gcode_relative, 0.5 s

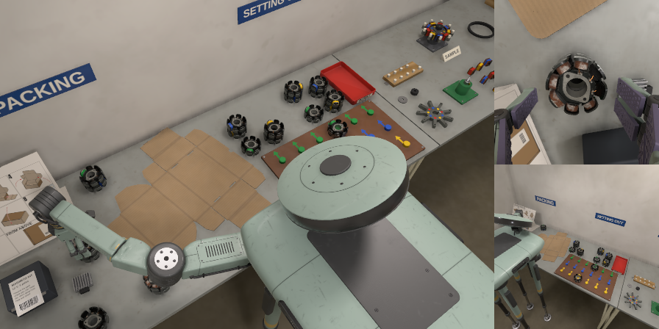R 615 534 88, 0 0 -100, -97 23 0, 93. Base. Camera -101 362 1225, 48 -31 -82, -55 -84 0

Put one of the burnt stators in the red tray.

G91 G1 X-0.9 Y1.2 Z-32.6
